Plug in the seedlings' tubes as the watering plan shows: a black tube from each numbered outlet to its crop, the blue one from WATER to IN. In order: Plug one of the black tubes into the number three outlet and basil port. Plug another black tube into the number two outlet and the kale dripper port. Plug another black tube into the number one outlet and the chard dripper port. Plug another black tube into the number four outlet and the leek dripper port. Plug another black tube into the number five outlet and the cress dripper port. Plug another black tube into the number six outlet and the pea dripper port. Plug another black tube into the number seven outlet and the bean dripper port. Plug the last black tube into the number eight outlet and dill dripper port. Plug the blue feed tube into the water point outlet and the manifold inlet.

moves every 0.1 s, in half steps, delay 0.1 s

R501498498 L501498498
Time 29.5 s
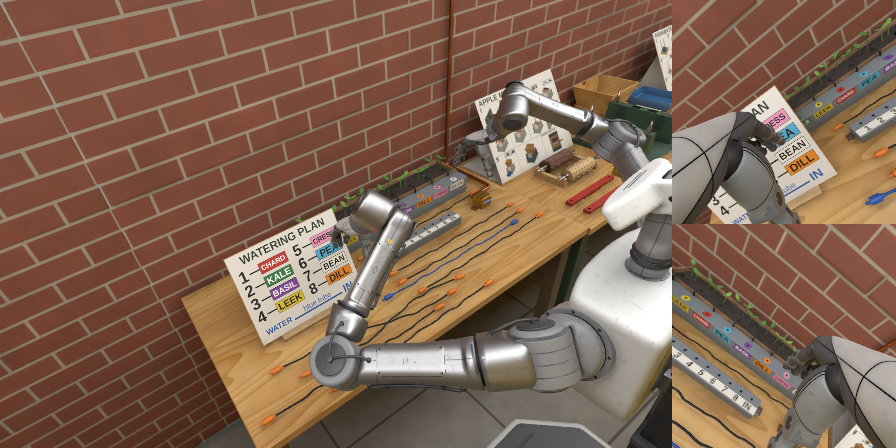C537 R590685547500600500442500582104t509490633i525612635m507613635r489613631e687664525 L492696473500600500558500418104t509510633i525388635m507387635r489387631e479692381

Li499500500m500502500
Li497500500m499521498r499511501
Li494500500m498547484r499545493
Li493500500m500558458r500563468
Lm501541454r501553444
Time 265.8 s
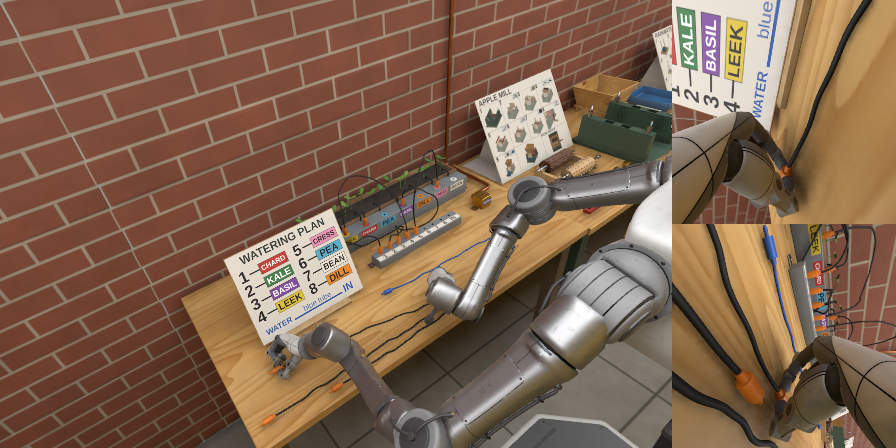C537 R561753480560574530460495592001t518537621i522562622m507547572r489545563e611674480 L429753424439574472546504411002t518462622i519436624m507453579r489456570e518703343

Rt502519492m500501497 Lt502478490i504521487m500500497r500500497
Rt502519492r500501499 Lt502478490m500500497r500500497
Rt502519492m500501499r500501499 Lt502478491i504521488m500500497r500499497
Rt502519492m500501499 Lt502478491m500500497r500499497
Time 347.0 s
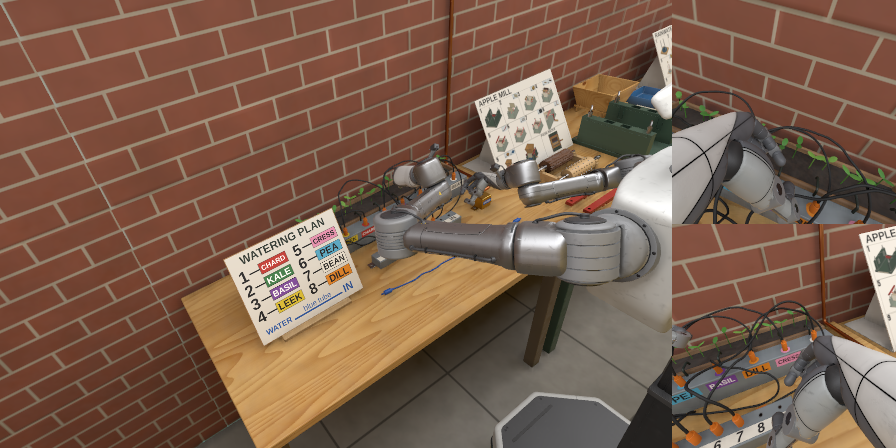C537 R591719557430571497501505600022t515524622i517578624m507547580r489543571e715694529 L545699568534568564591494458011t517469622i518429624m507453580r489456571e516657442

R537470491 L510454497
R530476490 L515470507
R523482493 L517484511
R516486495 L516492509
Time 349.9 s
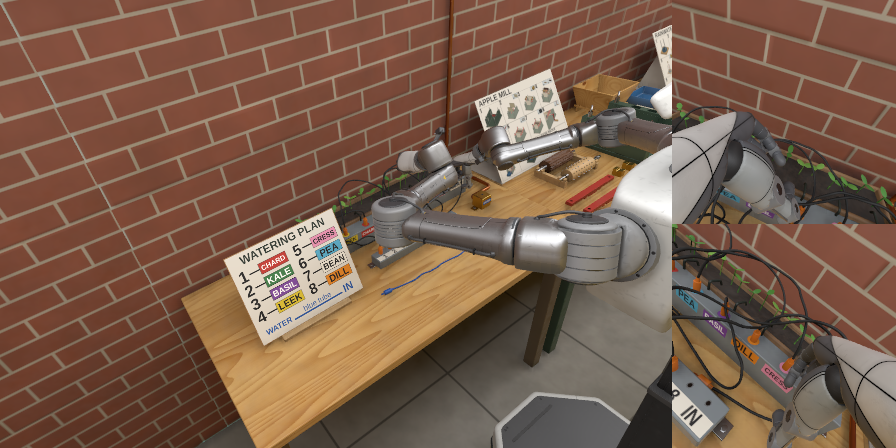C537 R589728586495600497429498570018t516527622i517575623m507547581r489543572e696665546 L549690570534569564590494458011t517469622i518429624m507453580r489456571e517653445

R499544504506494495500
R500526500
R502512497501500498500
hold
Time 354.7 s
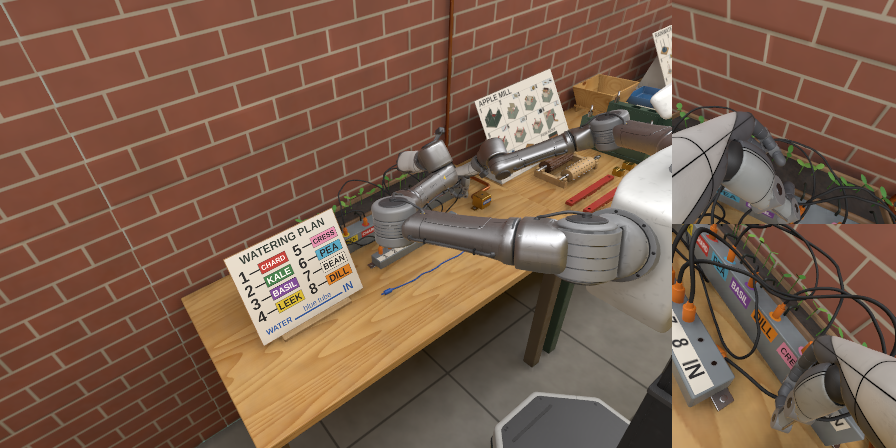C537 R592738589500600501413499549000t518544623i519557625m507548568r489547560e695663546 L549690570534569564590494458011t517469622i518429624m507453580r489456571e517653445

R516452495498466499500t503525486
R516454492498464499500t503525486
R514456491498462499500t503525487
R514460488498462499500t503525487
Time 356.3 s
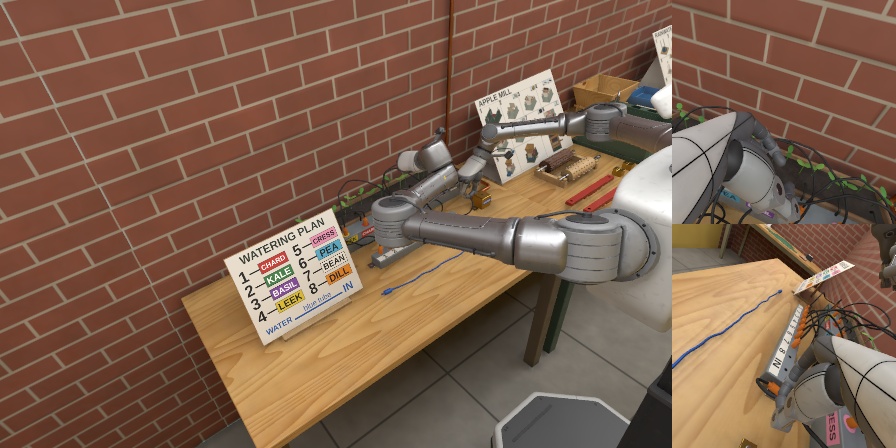C537 R598737577499600500417499444000t519544623i519557625m507548568r489547560e687660547 L549690570534569564590494458011t517469622i518429624m507453580r489456571e517653445

R501540483501476498500t503525487
R501532486501482498500t503525486
R501528488500486500500t503525486
R500524490500488500500t503525486
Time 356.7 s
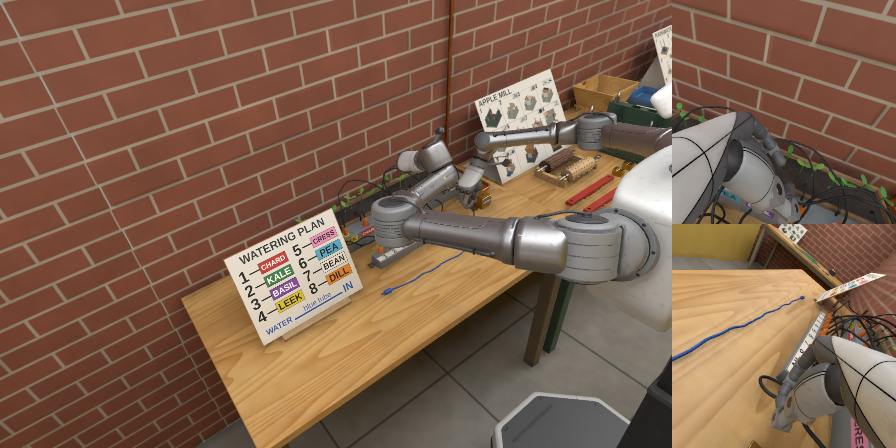C537 R598745574499600500426499433000t519544623i519557625m507548568r489547560e681666545 L549690570534569564590494458011t517469622i518429624m507453580r489456571e517653445

R502518494t503525487
R501512496501496498500t503525487
R501506496t503525487
R500502497t503525486
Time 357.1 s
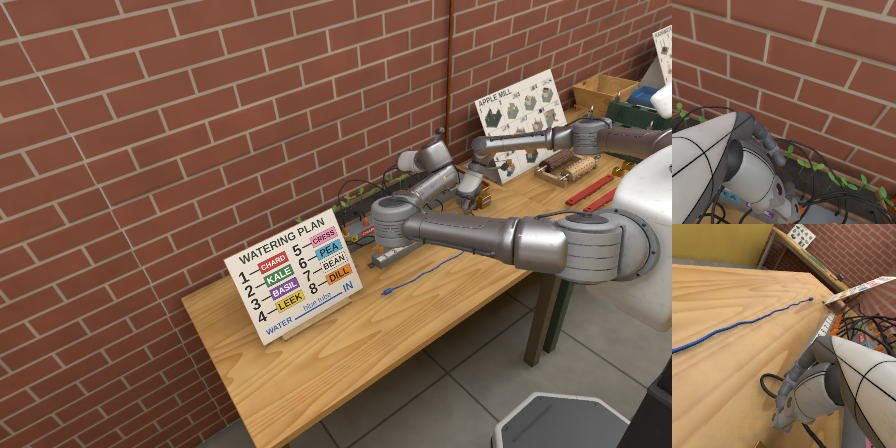C537 R598748573500600500429500430000t519544623i519557625m507548568r489547560e679668544 L549690570534569564590494458011t517469622i518429624m507453580r489456571e517653445

Rt503525486
Rt503525486
Rt503525487
Rt503525487
Rt503523487i505477483
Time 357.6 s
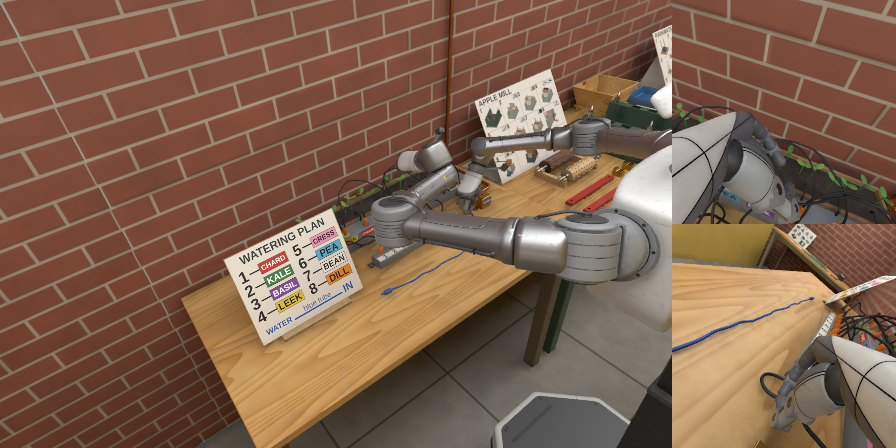C537 R598748574500600500429500430000t519544623i519557625m507548568r489547560e678668544 L549690570534569564590494458011t517469622i518429624m507453580r489456571e517653445

Rt500511495i502489493m500500502r500499503
Rt496484504i498513503m500499508r500499505
Rt495475504i497526504m500500508r500497510
Rt494469504i497529505m500499505
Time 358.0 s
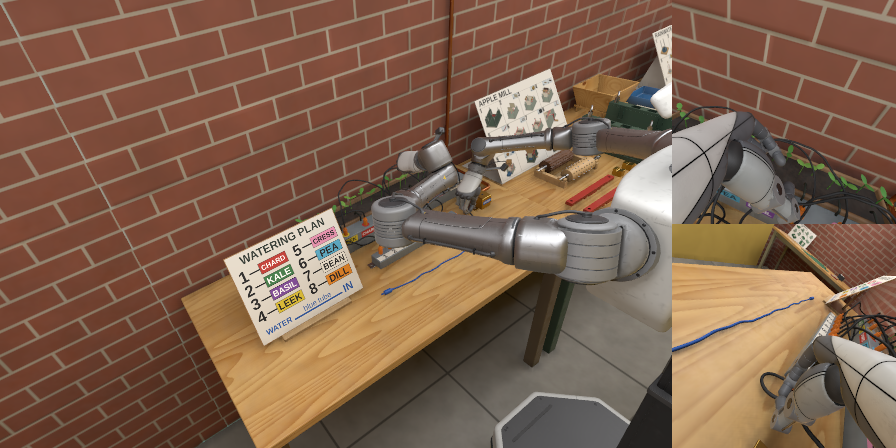C537 R598748574500600500429500430000t517539625i519562626m507547573r489546564e678668544 L549690570534569564590494458011t517469622i518429624m507453580r489456571e517653445

Rt496476501i499521502m500500502
Rt498488500i500508500m500499505r500500502
Rt500497500i500506499
Ri499506500
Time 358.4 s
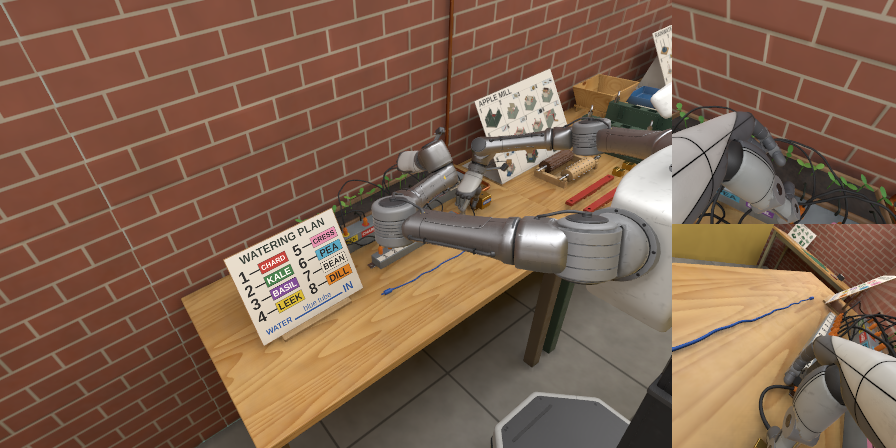C537 R598748574500600500429500430038t513511628i517584629m507547579r489544571e679668544 L549690570534569564590494458011t517469622i518429624m507453580r489456571e517653445

Rt500501500i499507500
Rt500501499i499508500
Rt500501499
Ri499508500
R498494493t501503498i500503498
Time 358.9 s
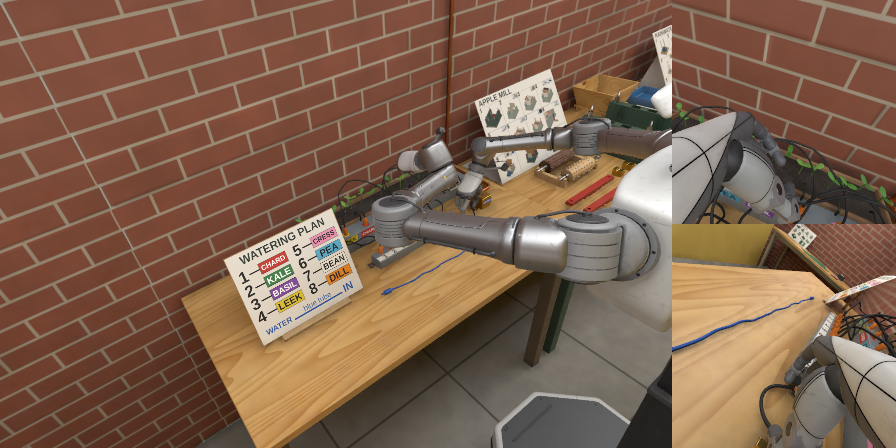C537 R599749574500600500429500430037t513513627i516585629m507547581r489544571e679668544 L549690570534569564590494458011t517469622i518429624m507453580r489456571e517653445

R498490493t501506495i500498494
R498484493t502509496i501494495
R499476494500504500500t502510497i501492497
R501472496500508500500i500496499
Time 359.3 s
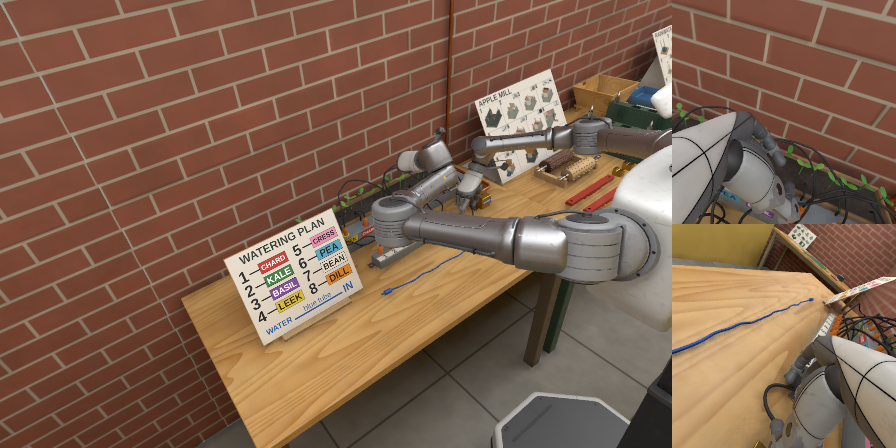C537 R598747573500600500429500430027t515520623i517581624m507547581r489544571e680667544 L549690569534569564590494458011t517469622i518429624m507453580r489456571e517653445

R502472497500512500500i500496500e512482507
R504476495500518500500t498495503i500497500m500500499
R504482495500528500500t499503501i502489497m500500497r500500497
R503490492500534500500t499497499i500499500m499500500r500499500
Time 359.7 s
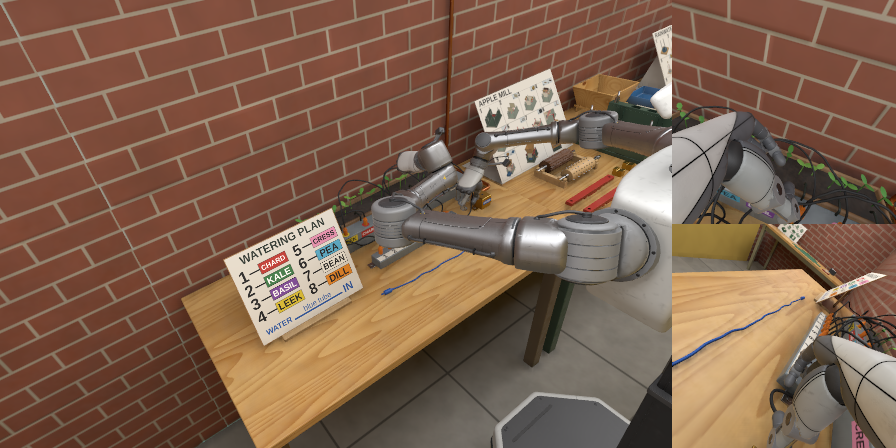C537 R598742573500600500423500436021t515524623i517576623m507547580r489544571e685663546 L549690570534569564590494458011t517469622i518429624m507453580r489456571e517653445

R503496492499536502500t500500498r500500501
R503498492500536503500t500501499
R504498491502538501500t501504500e529486505
R504496491500538500500e528480503
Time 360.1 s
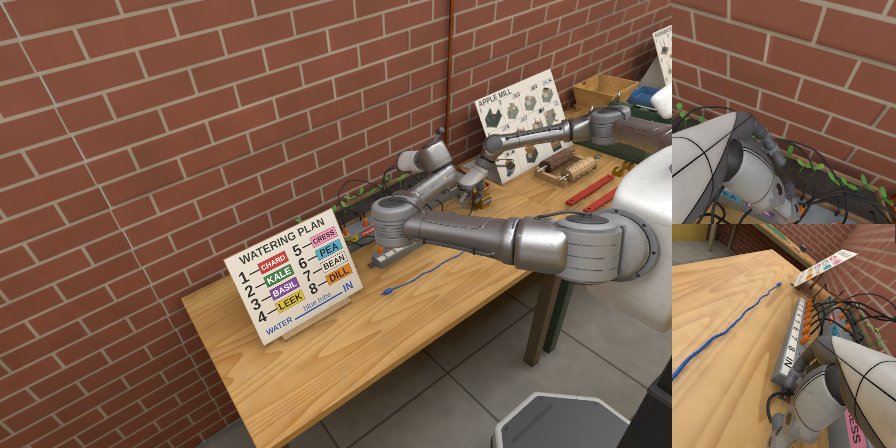C537 R599741572500600500407500462021t515524622i517575623m506547580r489544572e696660547 L549690570534569564590494458011t517469622i518429624m507453580r489456571e517653445

R503496492500538500500t500502500
R502498491502538501500
R502498491502538501500
R503498490500538500500
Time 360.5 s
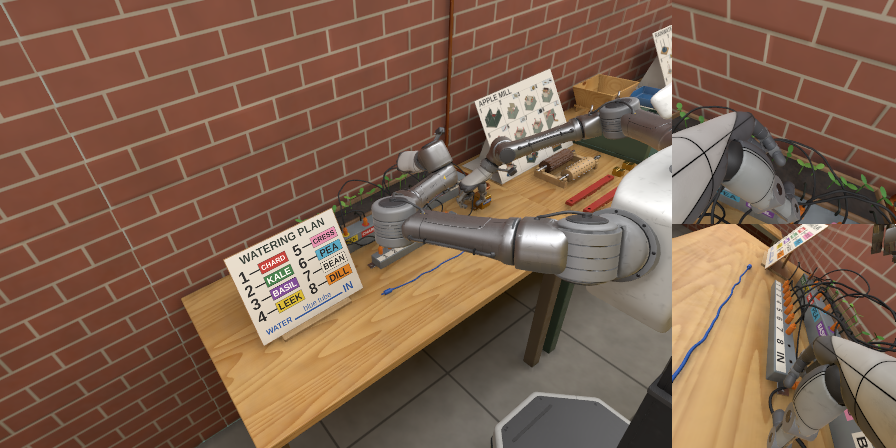C537 R599741571500600500401500490018t516527622i517575623m506547580r489544572e701656547 L549690570534569564590494458011t517469622i518429624m507453580r489456571e517653445

R503498490499538502500
R503500490500538503500
R504500491502538501500
R504500491502538501500
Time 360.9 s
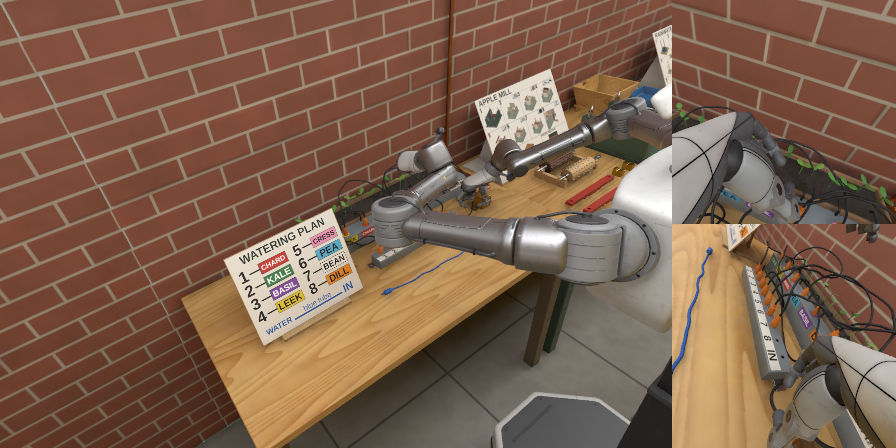C537 R600741569500600500402500518018t516527622i517575623m506547580r489544572e707661546 L549690570534569564590494458011t517469622i518429624m507453580r489456571e517653445

R502498491502538501500
R502498491500538500500
R502500491500538500500
R503500492501538498500
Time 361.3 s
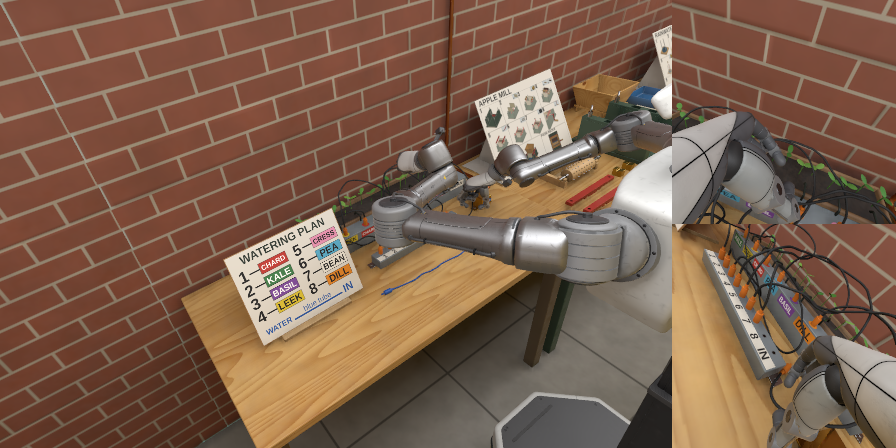C537 R601741568500600499411500545018t516527622i517575623m506547580r489544572e709670542 L549690570534569564590494458011t517469622i518429624m507453580r489456571e517653445

R503500490501538498500
R502498491501538498500
R503500490500538500500
R502498491502536501500
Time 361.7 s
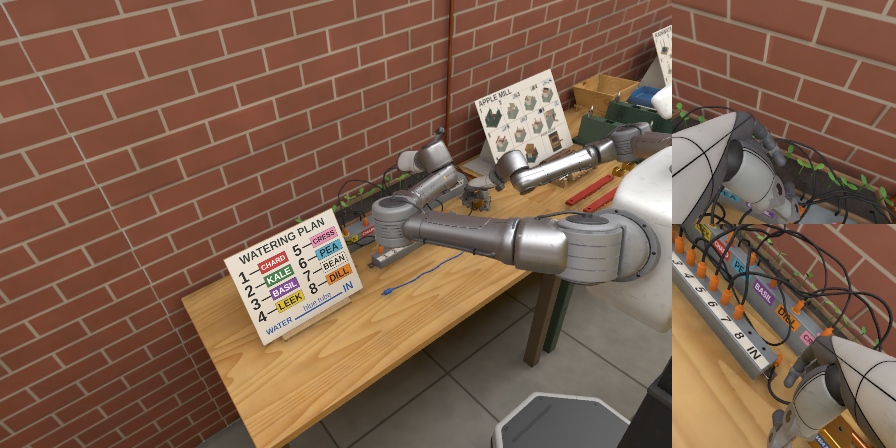C537 R601741567500600500427500568018t516527622i517575623m506547580r489544572e708678540 L549690570534569564590494458011t517469622i518429624m507453580r489456571e517653445

R502500491501530498500e481518495
R502498494501524498500
R501498496501518498500
R501498496500512500500
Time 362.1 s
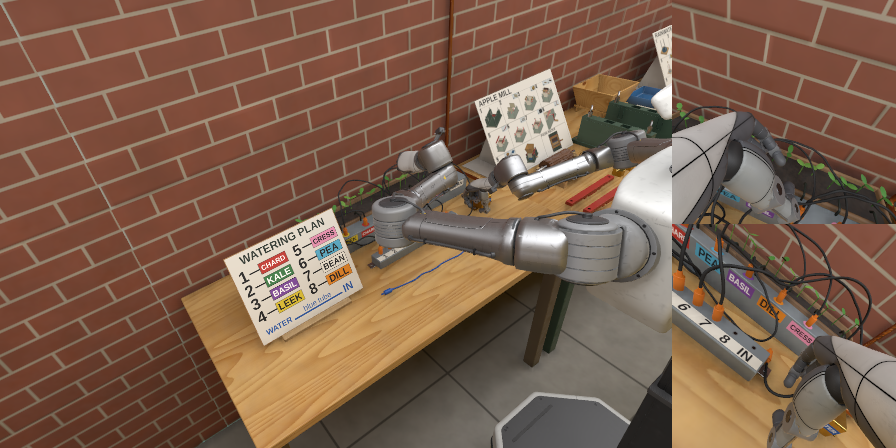C537 R602741566499600500443500582018t516527622i517575623m506547580r489544572e706681539 L549690570534569564590494458011t517469622i518429624m507453580r489456571e517654445

hold
hold
R500500497
R497504500t501504500i501496500
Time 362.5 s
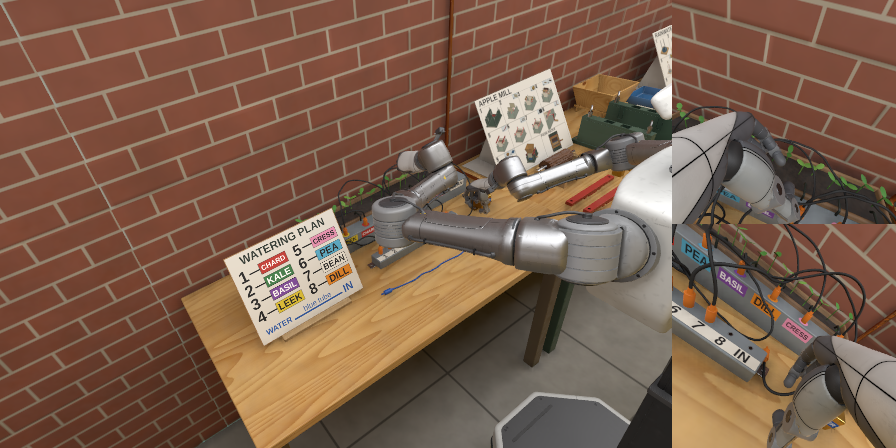C537 R602741565499600500446500584018t516527622i517575623m506547580r489544572e705682538 L549690570534569564590494458011t517469622i518429624m507453580r489456571e517653445

R494508505t500503499i500497499r500500499
R490516513t501510498i502490497m501500497r500500497
R487522517t500502500i500498500m500501500r500499500
R485524516t500505499i500496499m500501500r500499500
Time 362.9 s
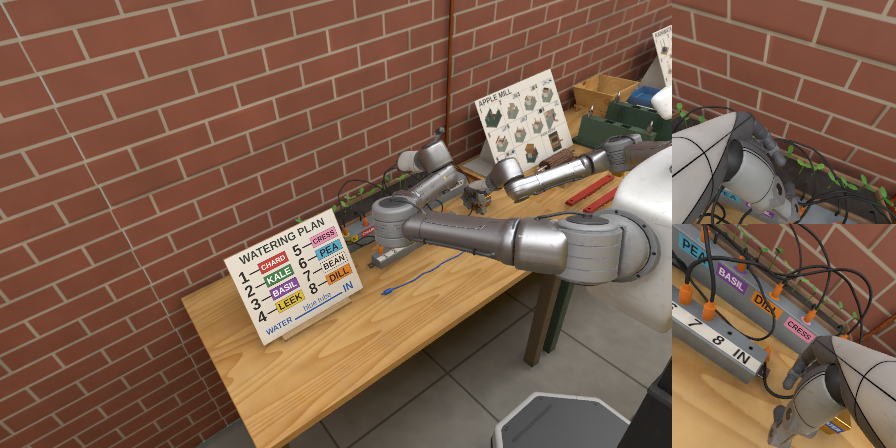C537 R600745568500600500446500584007t517534621i519568622m507547578r489543570e703683538 L549690570534569564590494458011t517469622i518429624m507453580r489456571e517653445

R488524516t499497501i499503502m500500502r500500501
R493522510m500500501
R498520503
R501518498
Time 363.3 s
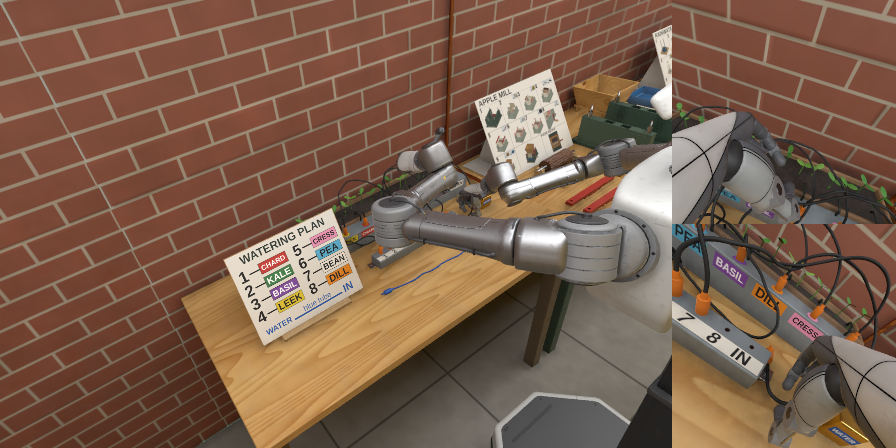C537 R598750571500600500446500584011t516531622i518571624m507547580r489543571e700686537 L549690570534569564590494458011t517469622i518429624m507453580r489456571e517653445

R500514497
R500510497
R500506497
hold
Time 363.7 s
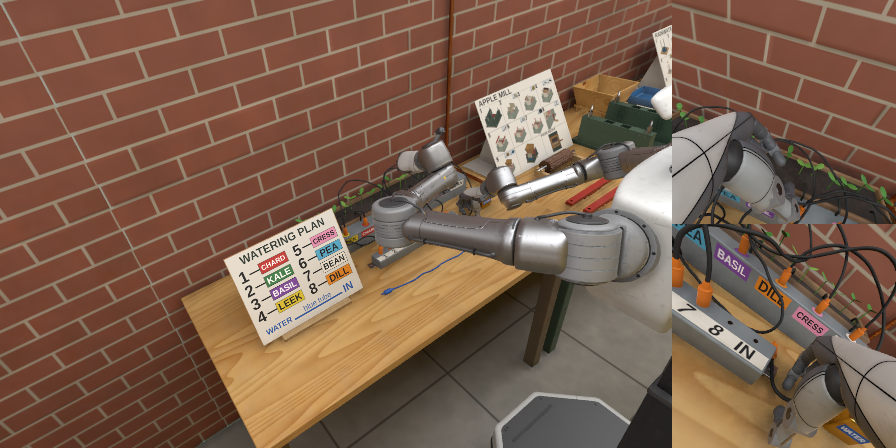C537 R598753571499600500446500584012t516531622i518571624m507547580r489543571e699687536 L549690570534569564590494458011t517469622i518429624m507453580r489456571e517653445

hold
Rt500502500i500498500
Rt501505500i501495500
hold
Rt501505500i501495500
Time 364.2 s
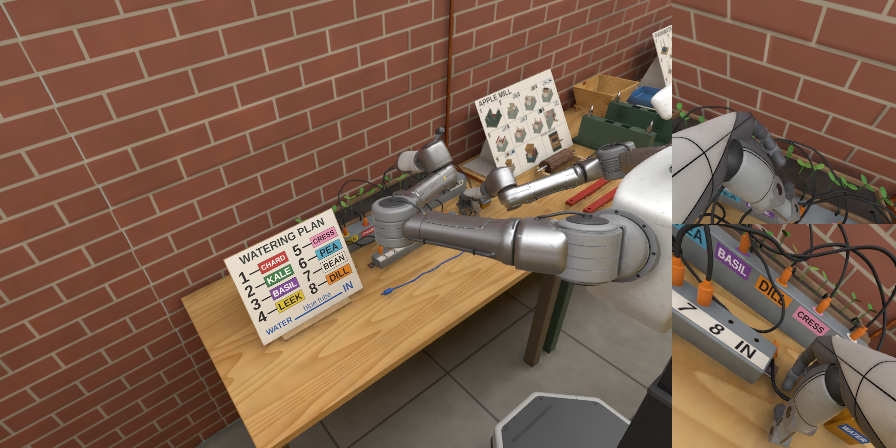C537 R598753571499600500446500584007t517534622i518568624m507547580r489543571e699688536 L549690570534569564590494458011t517469622i518429624m507453580r489456571e517653445

Rt501505500i500495500
Ri500495500
Rt501505500i500495500
Rt501505500i501494500
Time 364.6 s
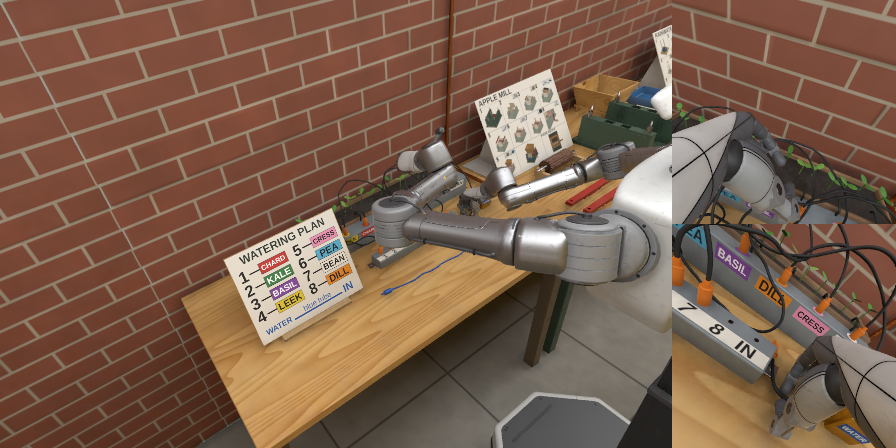C537 R598753571499600500446500584000t518540622i519562624m507547580r489543571e699688536 L549690570534569564590494458011t517469622i518429624m507453580r489456571e517654445

Ri501494499
Rt501505500i501494499
Rt501506500i501494499
Rt501506498i501493497
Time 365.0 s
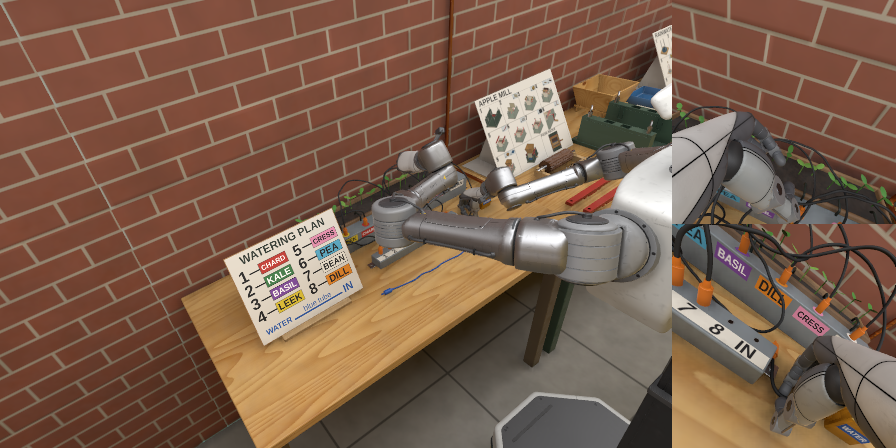C537 R598753571499600500446500584000t518542624i519560626m507547580r489543571e700688536 L549690570534569564590494458011t517469622i518429624m507453580r489456571e517653445

Rt502516493i503484491m500500497r500501498
Rt503524487i505476484r500500497
Rt504526486i506475483m500500496r500500497
Rt503526487m500500497r500500497
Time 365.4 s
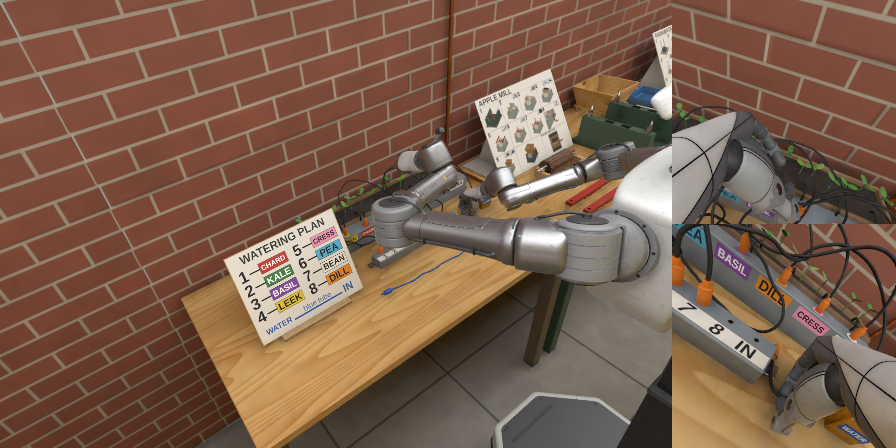C537 R598753571499600500446500584000t518542623i519558624m507547577r489544568e699688536 L549690570534569564590494458011t517469622i518429624m507453580r489456571e517654445

Rt503526487m500500497r500500497
Rt503525487m500500497r500500497
Rt503525487m500500497r500501497
Rt503525487m500500497r500501497
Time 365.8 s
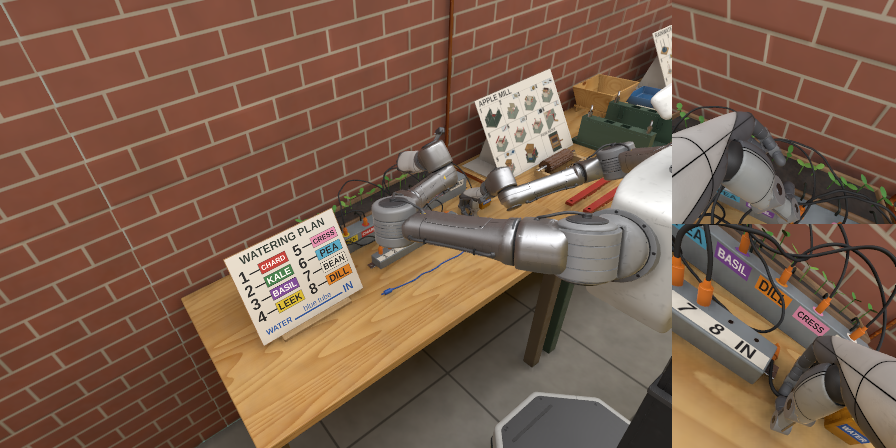C537 R598753571499600500446500584000t518543623i519558624m507547573r489544565e699688536 L549690570534569564590494458011t517469622i518429624m507453580r489456571e517653445

R501492498t503525487m500500497r500501497
R502486497t503525487m500500497r500501497
R505476496t503525487m500501497e498482509
R506468495t503525487r500501498
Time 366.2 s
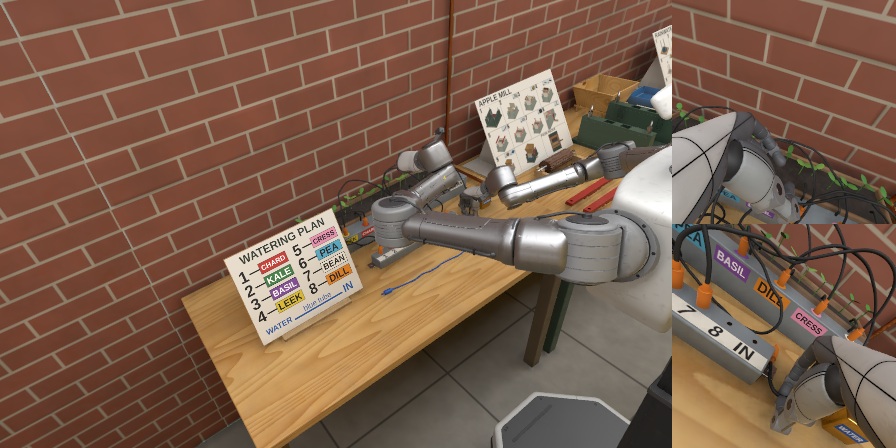C537 R598750571499600500446500584000t518543623i519558624m507548569r489546561e700686537 L549690570534569564590494458011t517469622i518429624m507453580r489456571e517653445

R508460493t503525487
R509456492t503525487m500501499
R512450491t503525487
R514450488t503525487
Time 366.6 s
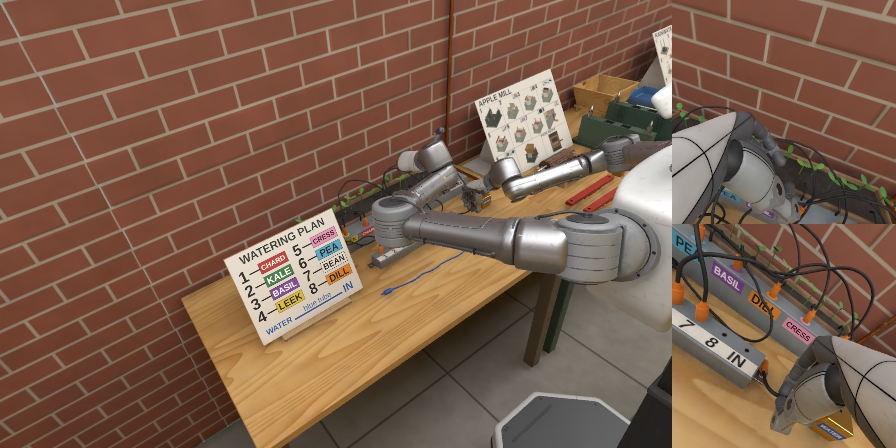C537 R600741569499600500446499584000t518543623i519558624m507549568r489546560e703681539 L549690570534569564590494458011t517469622i518429624m507453580r489456571e517653445

R515450487t503525487
R517450485t503525487
R517454485t503525487e511470511
R515460487t503525487e510474510
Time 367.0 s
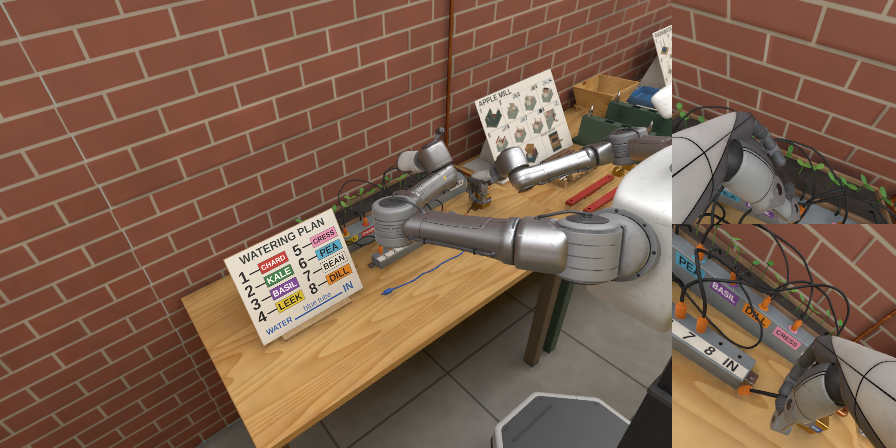C537 R603732567499600500446499584000t518543623i519558624m507549568r489546560e707678540 L549690570534569564590494458011t517469622i518429624m507453580r489456571e517653445

R510470490t503525487
R506480495t503525487
R504490495t503525487
Rt503525487
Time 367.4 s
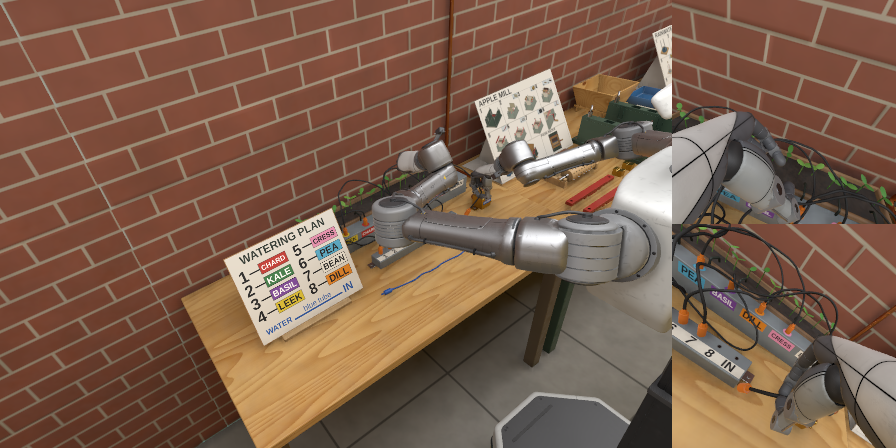C537 R605727566499600500446500584000t518543623i519558624m507549568r489546560e709674541 L549690570534569564590494458011t517469622i518429624m507453580r489456571e517653445

R500498497t503525487
Rt503525487
Rt503525487
Rt503525487
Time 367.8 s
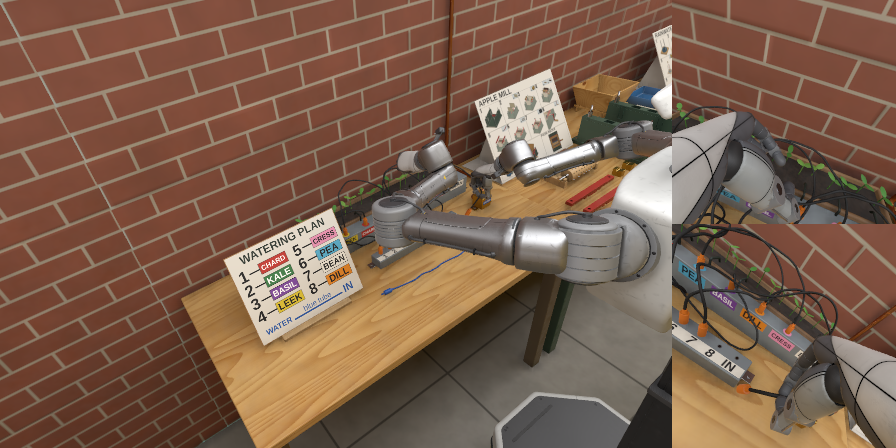C537 R605727566499600500446500584000t518543623i519558624m507549568r489546560e709674541 L549690570534569564590494458011t517469622i518429624m507453580r489456571e517653445

R500498497t503525487 L500498497
R498498496t503525487 L498498496 B500499500
R495498496t503525487 L496498495 B500498500
R494498495t503525487 L494498495 B499497500
R494498495t503525487 L494498495 B499496500
R493498492t503525487 L493496492 B499495500
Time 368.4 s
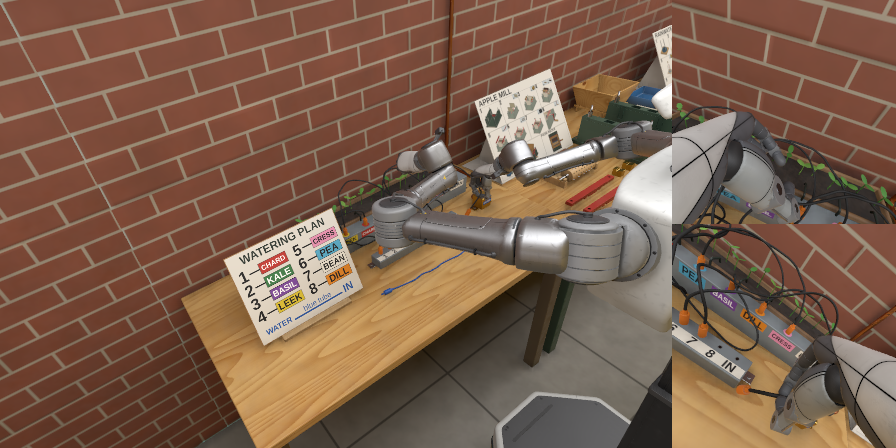C537 R605727565499600500446500584000t518543623i519558624m507549568r489546560e709674542 L549690570534569564590494458011t517469622i518429624m507453580r489456571e518654445

R490498493t503525487 L490496493 B500494500
R488498493t503525487 L488498493 B499494500
R488498493t503525487 L486500492 B499493500
R486498489t503525487 L486498489e493494490 B499492500
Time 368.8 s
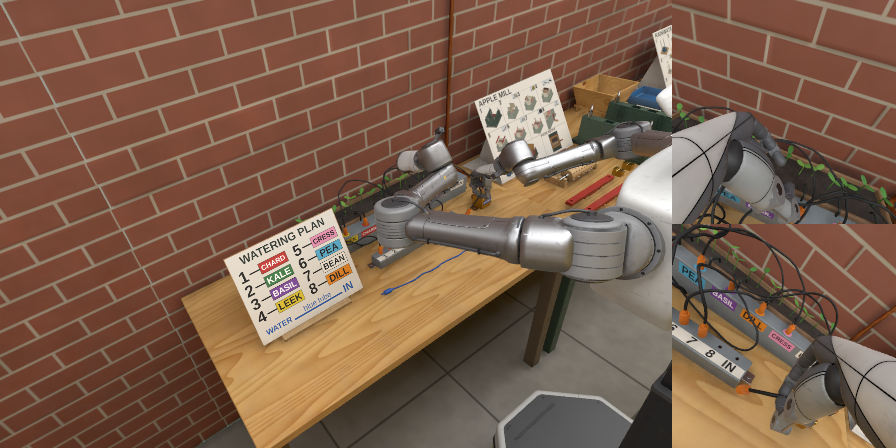C537 R605727566499600500446500584000t518543623i519558624m507549568r489546560e709675543 L549690570534569564590494458011t517469622i518429624m507453580r489456571e519653444

R484498488t503525487 L484498488 B499491500
R484498491t503525487 L483498489 B498490500
R483498489t503525487 L483498489 B498490500
R480498487t503525487 L481498488 B499489500
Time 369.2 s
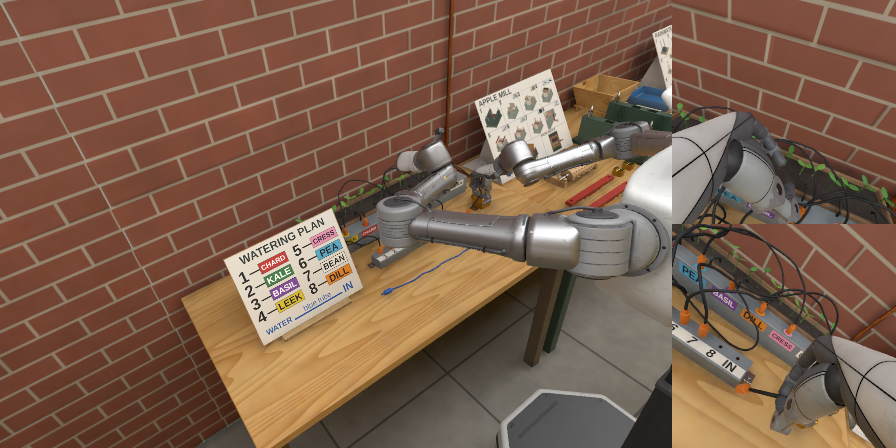C537 R605727565500600500446500584000t518543623i519558624m507549568r489546560e709676545 L548690569534569564590494458011t517469622i518429624m507453580r489456571e521652443

R477498487t503525487 L478498486 B499488500
R476498489t503525487 L475498486 B498487500
R477498487t503525487 L477498487 B498487500
R478496486t503525487 L478498486 B498487500
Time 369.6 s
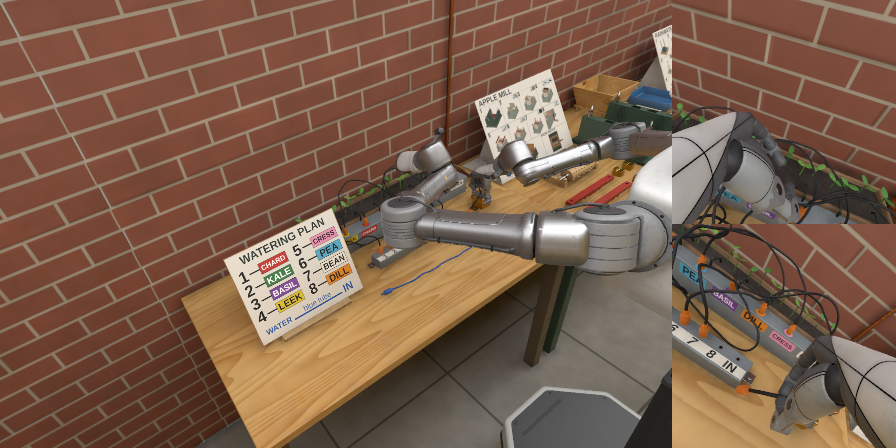C537 R605727566500600500446500584000t518543623i519558624m507549568r489546560e709677547 L548690569534569564590494458011t517469622i518429624m507453580r489456571e524652442

R474498485t503525487e469498501 L475498483e491492486 B498486500
R474498485t503525487 L472498484 B498485500
R474496485t503525487 L473496487 B498485500
R474498485t503525487 L474498485 B497485500
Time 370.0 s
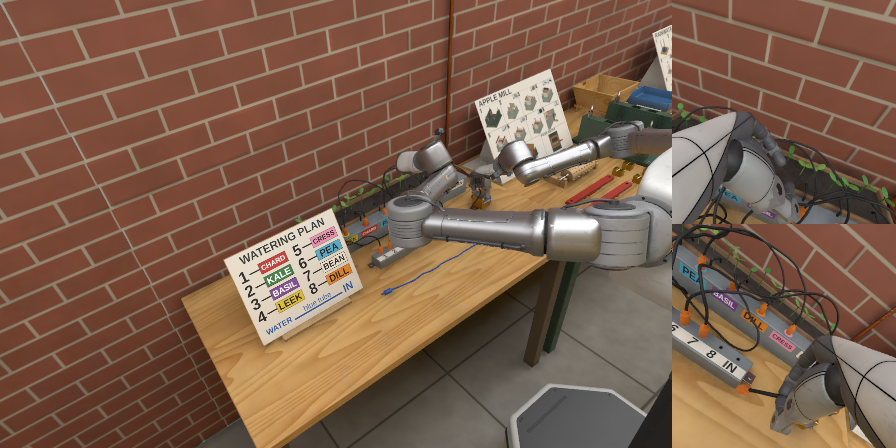C537 R605727565500600500446500584000t518543623i519558624m507549568r489546560e709677550 L548690569534569564590494458011t517469622i518429624m507453580r489456571e527651441

R471498485t503525487 L472498484 B497484499
R471498483t503525487 L471498483 B498483499
R471498483t503525487 L472498484 B498483500
R469498484t503525487 L469500484e492494484 B498483500
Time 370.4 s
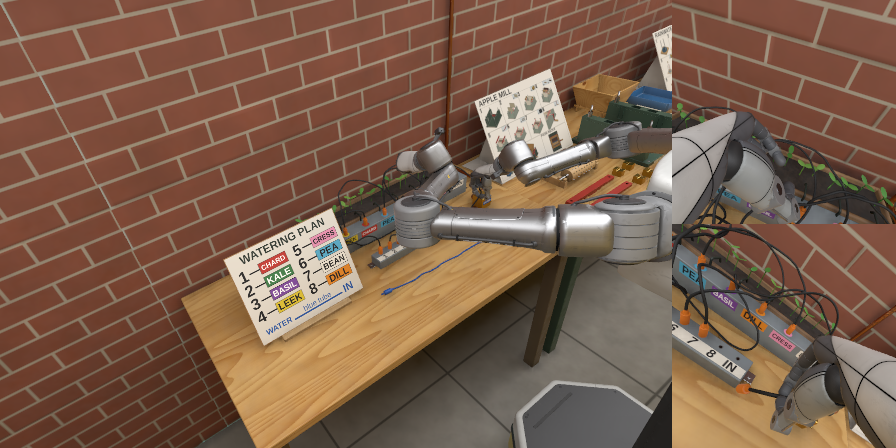C537 R605727565500600500446500584000t518543623i519558624m507549568r489546560e708679551 L548690569535568564590494457011t517469622i518429624m507453580r489456571e531651440

R469498484t503525487 L469498484e492490484 B497483500
R469498484t503525487 L471496483 B497483500
R471496483t503525487 L469496481 B498483500
R469496484t503525487 L471496483 B498483500
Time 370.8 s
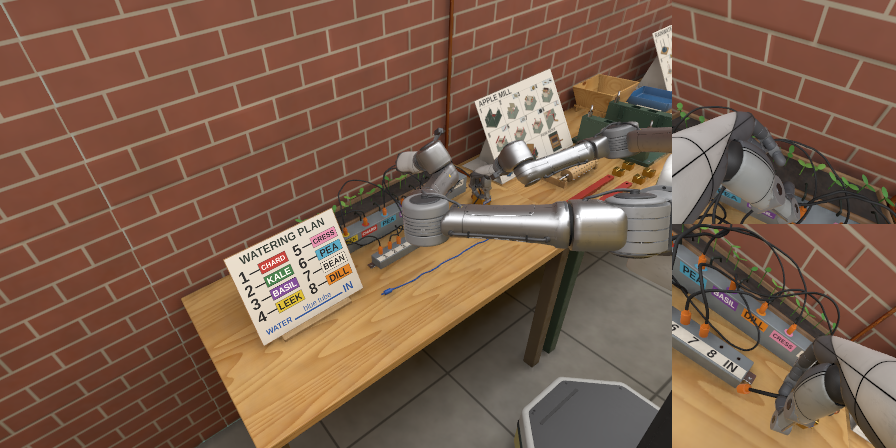C537 R604727565500600500446500584000t518543623i519558624m507549568r489546560e708679553 L548690569535568564590494458011t517469622i518429624m507453580r489456571e536649438

R469498484t503525487 L469498484 B497483500
R469498484t503525487 L469498484 B497483500
R471498483t503525487e462494494 L471498483 B498482500
R471498483t503525487 L471498483 B498482500
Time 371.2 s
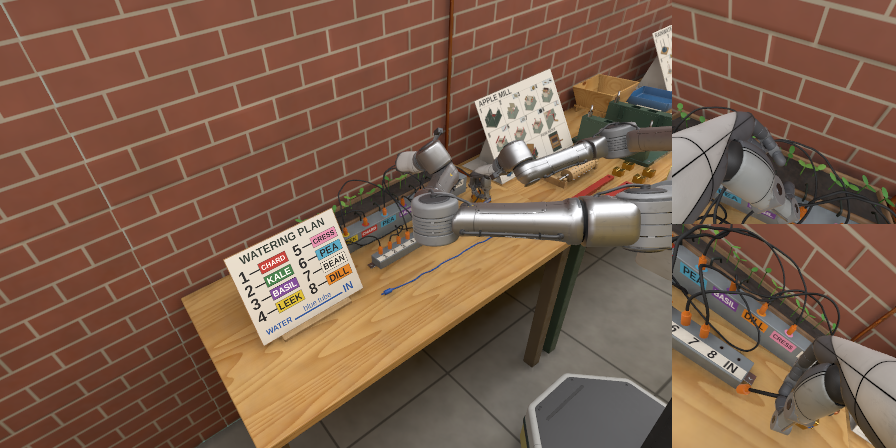C537 R604727565500600500446500584000t518543623i519558624m507549568r489546560e708679555 L548690569535568564590494458011t517469622i518429624m507453580r489456571e541648437

R471498485t503525487 L471500485 B497483500
R472498484t503525487 L472498484e496490489 B497484500
R472496484t503525487 L473496482 B498484500
R472496484t503525487 L472496484 B498484500
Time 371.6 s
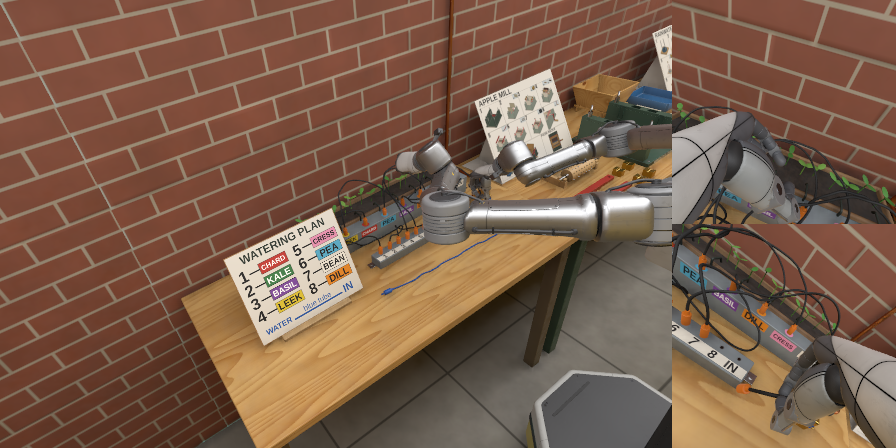C537 R604727565500600500446500584000t518543623i519558624m507549568r489546560e707679556 L548690569535569564590494458011t517469622i518429624m507453580r489456571e546646436

R473498487t503525487 L473498487 B498484500
R475498486t503525487 L474498488 B498484500
R475498486t503525487 L475498486 B498485500
R475498486t503525487 L477496485 B497485500
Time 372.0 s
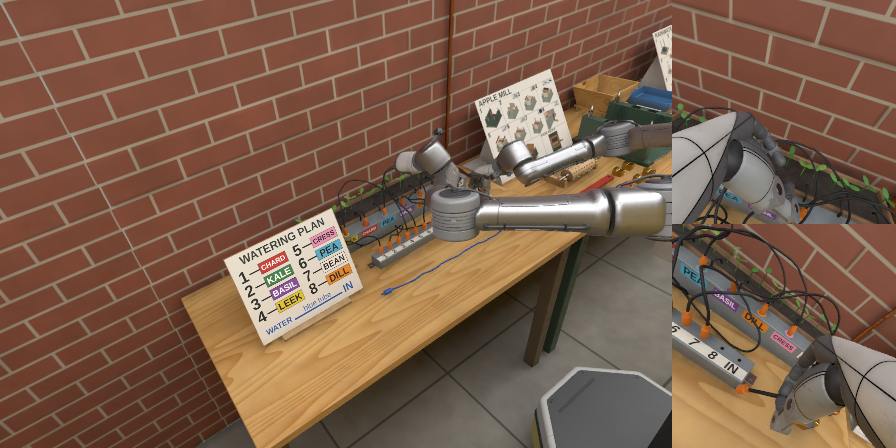C537 R604727565500600500446500584000t518543623i519558624m507549568r489546560e707679556 L548691569535568564590494458011t517469622i518429624m507453580r489456571e552645436

R475496486t503525487 L477496485 B498486500
R480496487t503525487 L480496487 B498487500
R478498489t503525487 L480498490 B498487500
R480500490t503525488 L480498490 B498487500
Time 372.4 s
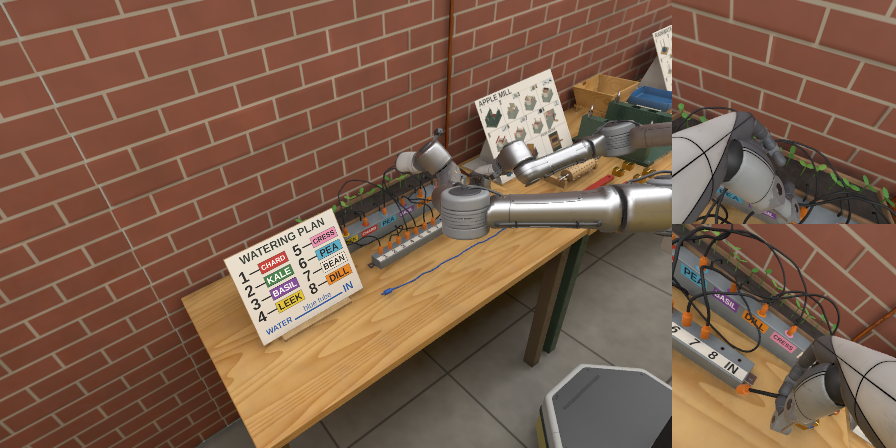C537 R604727565500600500446500584000t518543623i519558624m507549568r489546560e707679556 L548690569535568564590494458011t517469622i518429624m507453580r489456571e555645436

R483498489t503525488 L481496488e499490502 B498488500
R483498489t503525487 L483496489 B498489500
R483496489t503525487 L486496489 B499490500
R484498491t503525487e478490493 L486500489 B499491500
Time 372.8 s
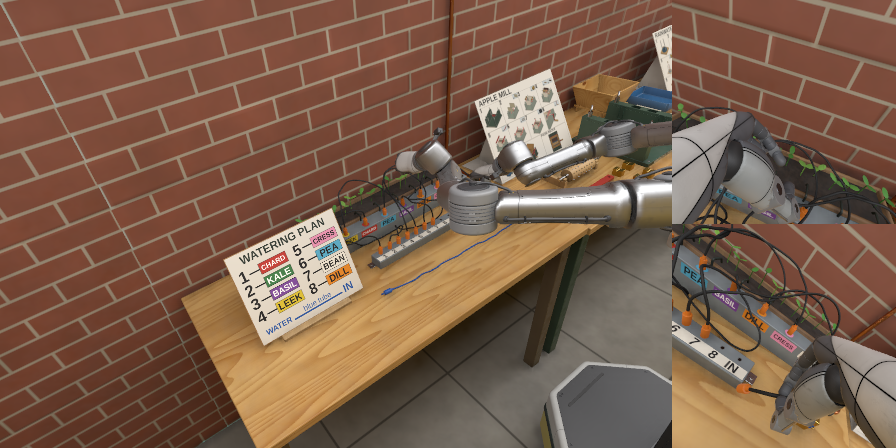C537 R604727565500600500446500584000t518543623i519558624m507549568r489546560e707679555 L548690569535568564590494457011t517469622i518429624m507453580r489456571e560643437

R486498492t503525487e479490494 L486500492 B499491500
R490498493t503525487 L488498493 B499492500
R492496494t503525487 L490496493 B499493500
R490496493t503525487 L493496492 B499494499
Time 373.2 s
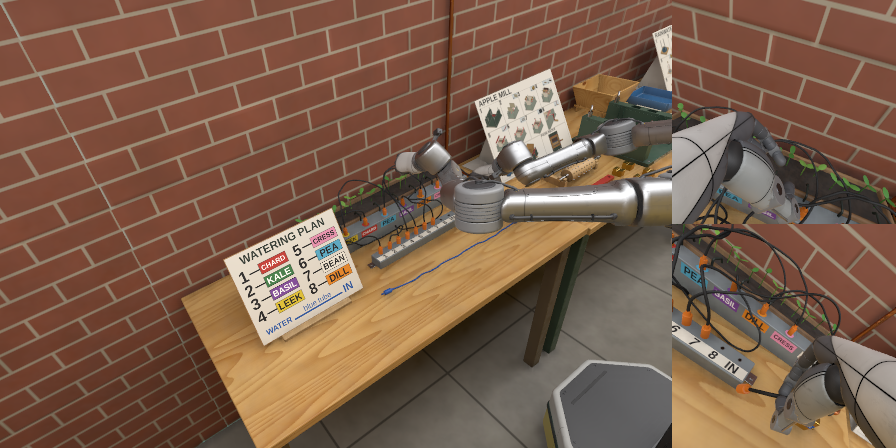C537 R604727565500600500446500584000t518543623i519558624m507549568r489546560e708677556 L547690569535568564590494457011t517469622i518429624m507453580r489456571e563642437

R492498491t503525487 L493496492 B499495500
R494498495t503525487 L495498496 B499496500
R497498498t503525487 L497498498 B499496500
R500498497t503525487 L500498497 B500497500
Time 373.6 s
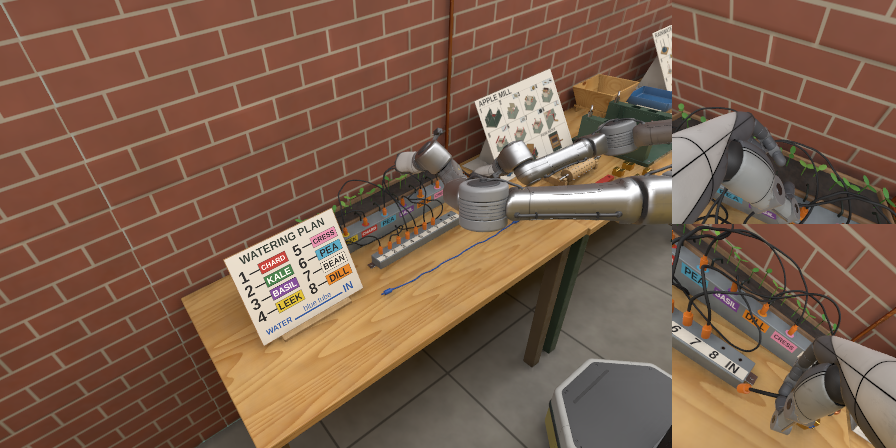C537 R604727565500600500447500584000t518543623i519558624m507549568r489546560e708677555 L548690569535568564590494457011t517469622i518429624m507453580r489456571e565642437

R501498498t503525487
Rt503525487 L501498498 B500499500
Rt503525487
R502496497t503525487
